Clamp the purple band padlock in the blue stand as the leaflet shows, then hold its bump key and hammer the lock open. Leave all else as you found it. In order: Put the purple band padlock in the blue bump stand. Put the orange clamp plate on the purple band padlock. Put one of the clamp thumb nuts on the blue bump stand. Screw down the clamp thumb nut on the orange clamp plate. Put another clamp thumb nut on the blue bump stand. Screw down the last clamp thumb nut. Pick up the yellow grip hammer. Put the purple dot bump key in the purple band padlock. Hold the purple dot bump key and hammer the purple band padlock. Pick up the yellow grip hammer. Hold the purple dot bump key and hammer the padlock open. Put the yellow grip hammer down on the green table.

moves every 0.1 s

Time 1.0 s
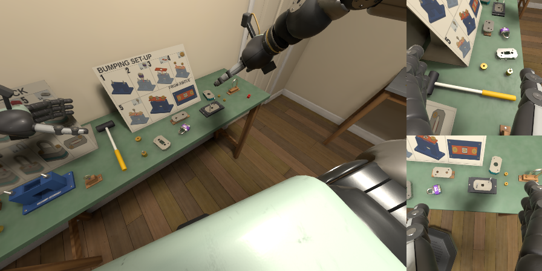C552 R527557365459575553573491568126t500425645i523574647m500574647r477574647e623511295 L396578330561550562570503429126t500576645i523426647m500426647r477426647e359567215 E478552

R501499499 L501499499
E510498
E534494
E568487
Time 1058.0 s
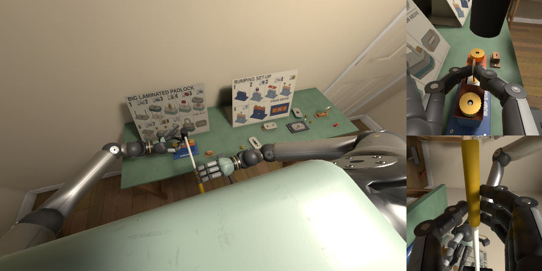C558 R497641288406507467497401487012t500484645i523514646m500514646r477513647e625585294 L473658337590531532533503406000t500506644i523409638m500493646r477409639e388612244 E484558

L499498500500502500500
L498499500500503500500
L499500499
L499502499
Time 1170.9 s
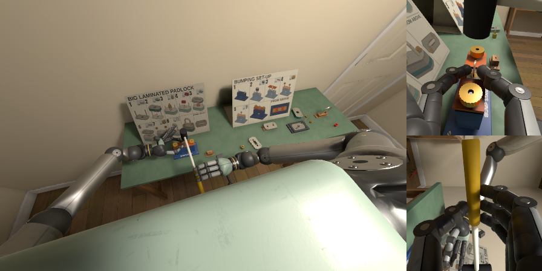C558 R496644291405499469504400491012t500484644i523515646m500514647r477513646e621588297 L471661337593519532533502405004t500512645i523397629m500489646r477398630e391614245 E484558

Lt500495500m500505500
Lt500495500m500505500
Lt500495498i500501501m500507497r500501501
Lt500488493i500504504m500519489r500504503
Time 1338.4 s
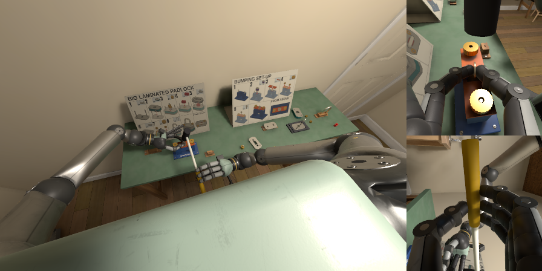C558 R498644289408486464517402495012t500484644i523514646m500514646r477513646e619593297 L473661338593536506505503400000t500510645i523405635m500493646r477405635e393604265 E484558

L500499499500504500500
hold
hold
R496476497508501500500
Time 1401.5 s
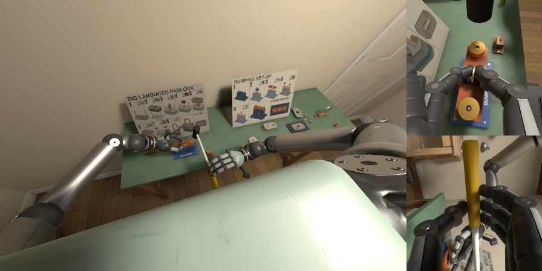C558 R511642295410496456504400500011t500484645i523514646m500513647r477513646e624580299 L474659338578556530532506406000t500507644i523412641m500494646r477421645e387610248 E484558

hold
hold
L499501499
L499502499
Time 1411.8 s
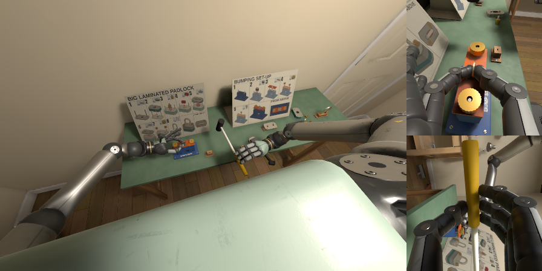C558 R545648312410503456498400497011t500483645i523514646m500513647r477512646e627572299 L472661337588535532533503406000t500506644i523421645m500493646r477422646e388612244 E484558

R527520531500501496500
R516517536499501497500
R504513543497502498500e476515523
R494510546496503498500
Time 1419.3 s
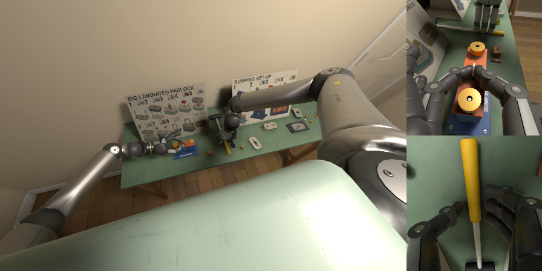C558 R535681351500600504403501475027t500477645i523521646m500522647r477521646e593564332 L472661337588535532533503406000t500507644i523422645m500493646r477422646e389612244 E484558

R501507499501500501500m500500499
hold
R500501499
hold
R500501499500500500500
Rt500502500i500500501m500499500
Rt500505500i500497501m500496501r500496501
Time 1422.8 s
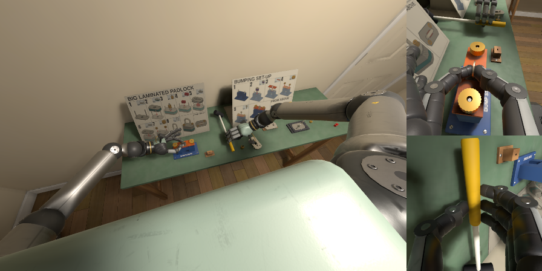C558 R541676353427567485435426482012t500485645i523515646m500514647r477514647e617569314 L472661337588535532533503406000t500507644i523422645m500493646r477422646e388612244 E484558

R506492500492500518500
R506492500492500518500
R505491501491501517500
R505489501490502517500
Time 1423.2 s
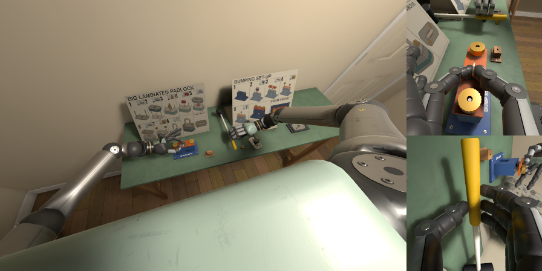C558 R544672354412543478457410494012t500485645i523515646m500514647r477514647e614576313 L472661337588535532533503406000t500507644i523422645m500493646r477422646e388612244 E484558

R505488501489502517500
R505488501489501516500
R504486500490501517500
R504483498492502517500t500522489i500488495m500486494
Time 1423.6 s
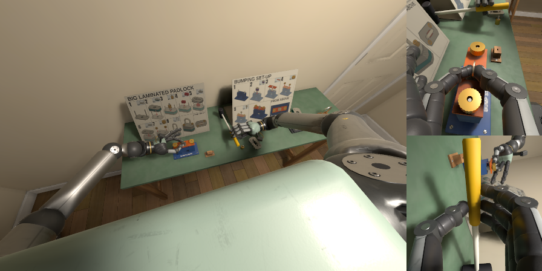C558 R546666355404516475481402510012t500485645i523515646m500514647r477513647e610586312 L472661337588535532533503406000t500507644i523422645m500493646r477422646e388612244 E484558

R505478488495502516500
R505474477498500513500
R505475466502499508500
R503477460505498504500
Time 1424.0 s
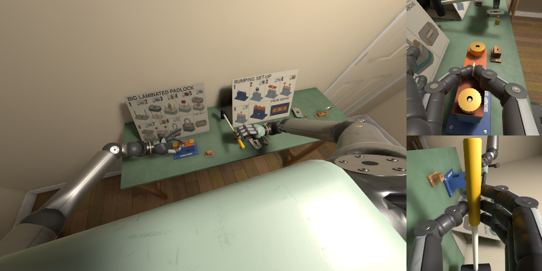C558 R548656344403500475497401512011t500485645i523516646m500514647r477513647e616587304 L472661337588535532533503406000t500507644i523422645m500493646r477422646e388612244 E484558

R502479459506497503500
R501482463506497502500
R501484467505497502500
R502485470504498501500
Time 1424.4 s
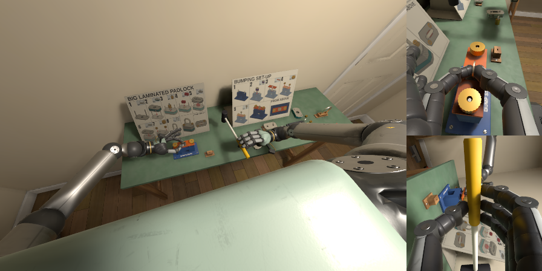C558 R549649329404500471499400505011t500485645i523516646m500514647r477513647e627577297 L472661337588535532533503406000t500506644i523422645m500493646r477422646e388612244 E484558

R502487474504498501500
R501489479503498501500
R500491482503498501500
R500493486502499501500
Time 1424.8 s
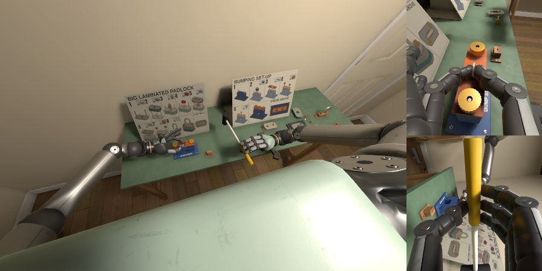C558 R550645321405500469500400500011t500485645i523516646m500514647r477513647e631571293 L472661337588535532533503406000t500506644i523422645m500493646r477422646e388612244 E484558

R500496492
hold
hold
hold
R490498494502499501500
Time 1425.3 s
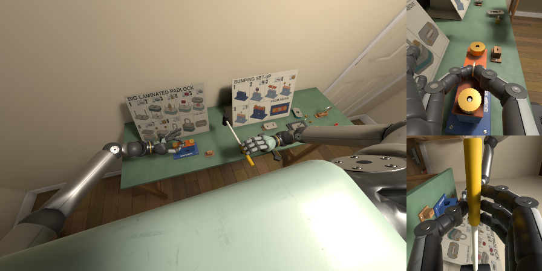C558 R550645320405500469500400500011t500485645i523516646m500514647r477513647e632570292 L472661337588535532533503406000t500506644i523422645m500493646r477422646e388612244 E484558

R481498488503499501500
R474498483503500501500
R469497480503500501500
R462497477503500501500e497504503
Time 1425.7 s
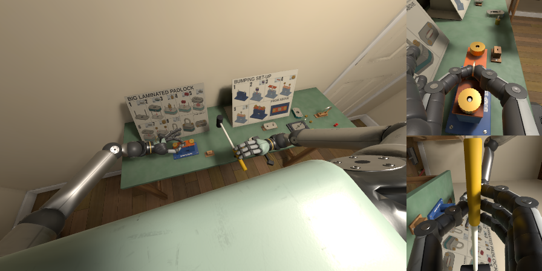C558 R539644313405499468502400497011t500485645i523516646m500514647r477513647e631571292 L472661337588535532533503406000t500506644i523422645m500493646r477422646e388612244 E484558

R459497475503500502500
R457496473503500503500
R458496472503500504500
R460496473503500504500
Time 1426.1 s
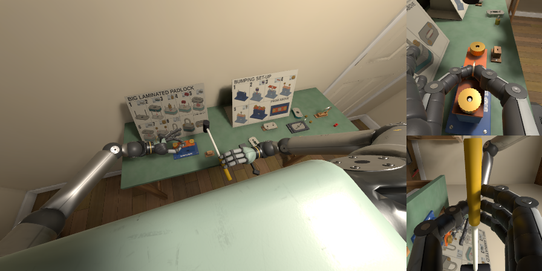C558 R522643302405496468506400493011t500485645i523516646m500514647r477513647e629576293 L472661337588535532533503406000t500506644i523422645m500493646r477422646e389612244 E484558

R460496475503500503500
R463498479503500502500
R467500484
R471502488t500522490i500486495r500489496
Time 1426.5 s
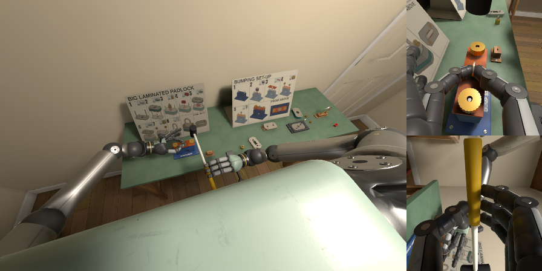C558 R505642294405494468510401491011t500485645i523516646m500514647r477513647e625584295 L472661337588535532533503406000t500506644i523422645m500493646r477422646e389612245 E484558

R475504492
R480504494
R484503495
R492501497
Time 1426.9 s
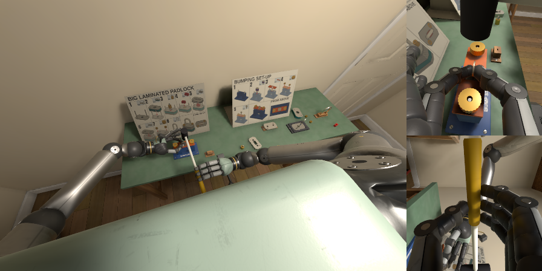C558 R496644291406494468509401491012t500484645i523515646m500514647r477513647e620590297 L472661337588535532533503406000t500506644i523422645m500493646r477422646e389612244 E484558

hold
hold
hold
hold
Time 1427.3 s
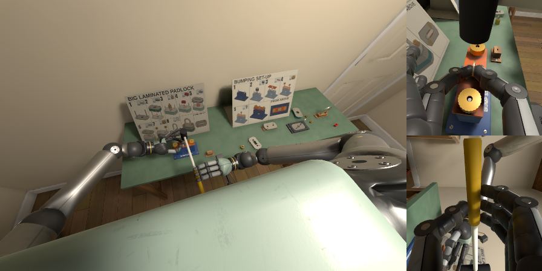C558 R496644291405494468509401491012t500484645i523515646m500514647r477513647e620591297 L472661337588535532533503406000t500506644i523422645m500493646r477422646e389612244 E484558

R498499498500500505500e495506502
R496500497499500509500e491512502
R495500495498500510500
R496500496498500509500
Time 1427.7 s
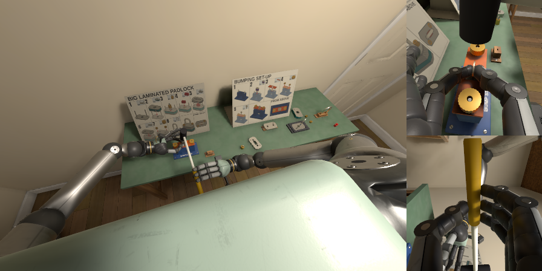C558 R494644290407482468521402493012t500484645i523515646m500514647r477513647e617595297 L472661337588535532533503406000t500507644i523422645m500493646r477422646e389612244 E484558

R497500497
R498499498500500502500
hold
hold
R500499499 L499498499
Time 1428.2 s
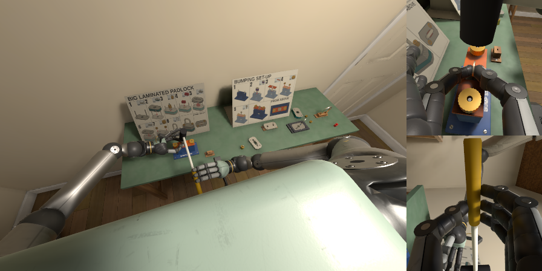C558 R494644290407479468524403494012t500484645i523515646m500514647r477513647e615597296 L472661337588535532533503406000t500506644i523422645m500493646r477422646e389612244 E484558

L499498499500501500500
hold
L499498499500501500500
hold
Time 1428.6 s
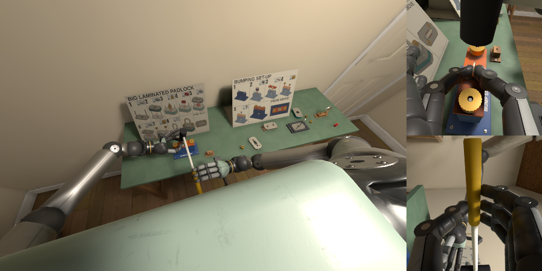C558 R494644290407479468524403494012t500484645i523515646m500514647r477513647e615597296 L472661337588535530531503405000t500507644i523422645m500493646r477422646e389612245 E484558

hold
R501478495506500504500
R500456492513501509500
R489442493519503510500
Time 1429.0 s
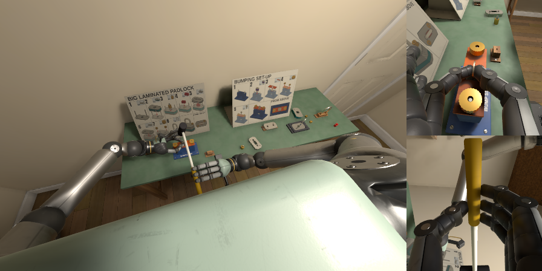C558 R494632288409476467531407482012t500484645i523515646m500514647r477512647e618593296 L472661337588535530531503405000t500507644i523422645m500493646r477422646e388612245 E484558

R479442494519503508500
R486474496508501503500
R500519498494499498500 L499499499
R511558504482497494500
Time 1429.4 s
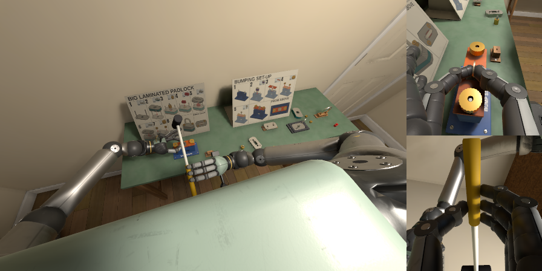C558 R490628287409475466533408478012t500484645i523515646m500514647r477513647e619591298 L473661337589535530531503405000t500507644i523422645m500493646r477422646e389612246 E484558

R517581509475495492500
R520591511472494490500
R516555507483496494500
R508482498505501501500e511485505
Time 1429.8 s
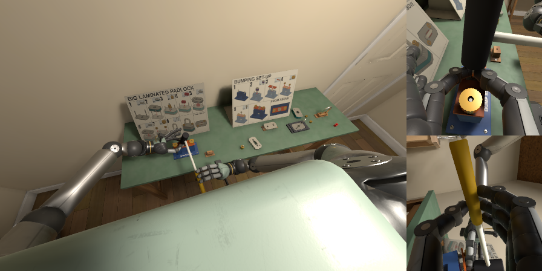C558 R497655291409474468525403507012t500484645i523512645m500514647r477516648e610605293 L472661337588535530531503405000t500507644i523422645m500493646r477422646e389612245 E484558

R503428493522505506500i500492496m500487495r500483493
R500428492522505507500t500523489i500488495r500488496
R496484497505501502500i500486494r500491497
R492532502490497497500
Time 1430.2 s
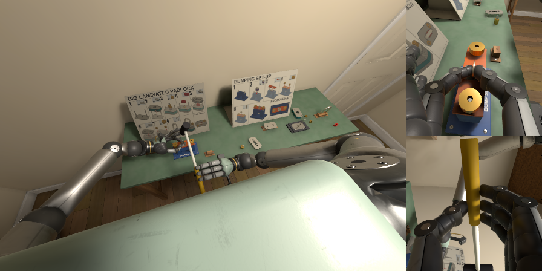C558 R497639290409476467529405490012t500484645i523514646m500513646r477513647e619593296 L472661337588535530531503405000t500506644i523422645m500493646r477422646e388612246 E484558

R493530503491498497500
R497509501
R500501498500500500500
hold
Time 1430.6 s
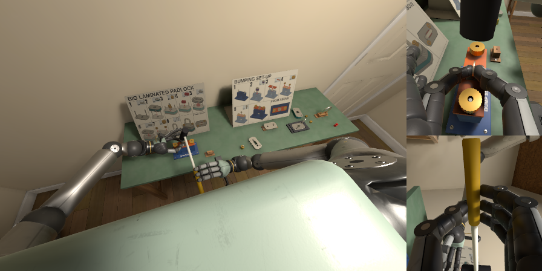C558 R496644290409475468528404496012t500484645i523515646m500513646r477512647e615598296 L472661337588535530531503405000t500507644i523422645m500493646r477422646e389612245 E484558

R500499499
R499492498503501500500
R497473493510503498500
R492454490516504497500
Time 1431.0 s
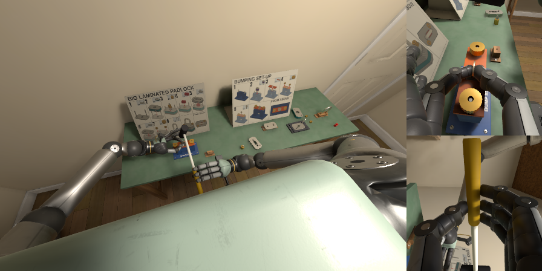C558 R495636289407480468525404486012t500484645i523515646m500513646r477513647e618594296 L472661337589535530531503405000t500507644i523422645m500493646r477422646e389612245 E484558

R484441491520504501500
R481448494518504505500e506482507
R491485496505501502500
R502526500492498498500
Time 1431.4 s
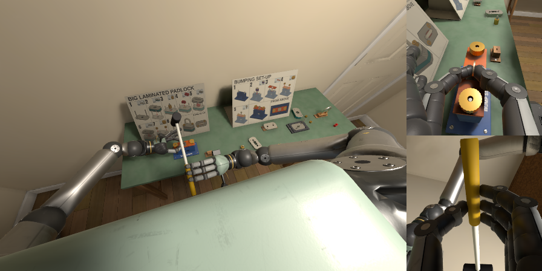C558 R490624287407483468526408472012t500484645i523514646m500513646r477513647e622587298 L473661337589535530531503405000t500507644i523422645m500493646r477422646e389612246 E484558

R511563506480496494500
R516584510474495491500
R518590511472494490500
R514543506486497495500
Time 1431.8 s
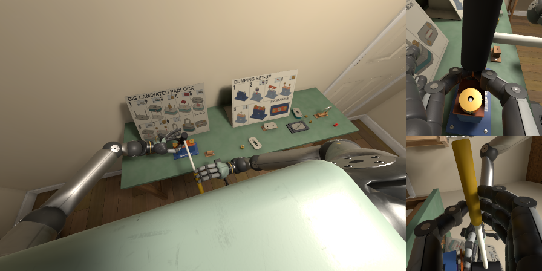C558 R496658291407482468516402508012t500484645i523510644m500514647r477517648e612601296 L472661337588535530531503405000t500507644i523422645m500493645r477422646e389612245 E484558

R506468497510502503500i500491496m500488496r500485494
R501420491525505507500i500494498r500481493e535452505
R499437491519504506500i500488495r500489496e524464504
R495498498501500500500
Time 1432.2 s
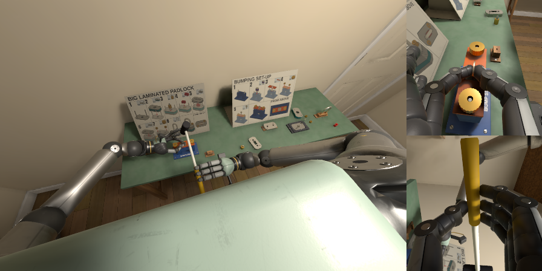C558 R497635289407483468523404484012t500484645i523514646m500514647r477513647e621588297 L472661337588535530531503405000t500506644i523422645m500493646r477422646e388612246 E484558

R493534503490498497500
R495525503492498498500
hold
hold
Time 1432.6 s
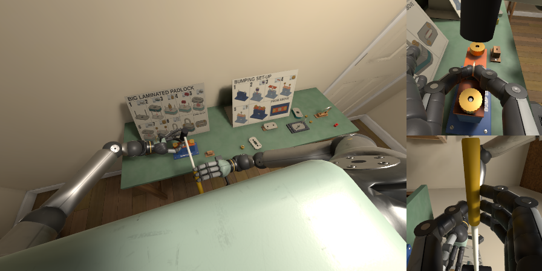C558 R495644290407483468520402494012t500484645i523515646m500513647r477513647e617595297 L472661337589535530531503405000t500507644i523422645m500493646r477422646e389612245 E484558

hold
hold
R499477495508501500500
R496455492515503501500
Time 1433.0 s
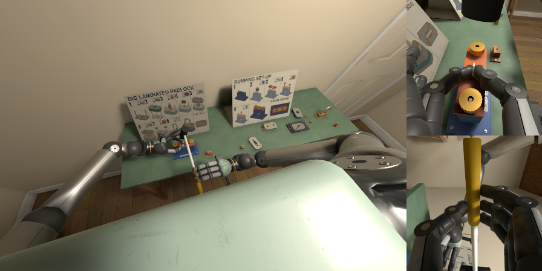C558 R495637289406485468520403487011t500484645i523515646m500513647r477512647e619592297 L472661337589535530531503405000t500507644i523422645m500493646r477422646e389612245 E484558

R487442491519504503500
R480445492518503505500
R486477495507501503500
R499519500494499498500
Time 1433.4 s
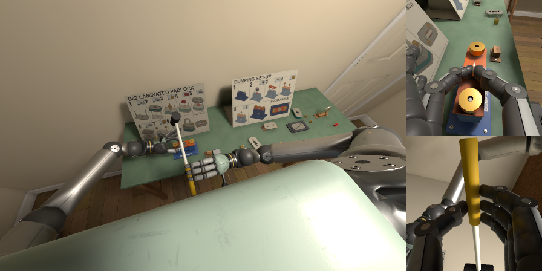C558 R489623287406487469523407471012t500484645i523514645m500513647r477513647e623585298 L473661337589535530531503405000t500507644i523422645m500493646r477422646e389612246 E484558

R511558505482496494500e485522502
R518581510475494492500e477532502
R520591513472494490500e470540499
R515550507484497494500e485521498
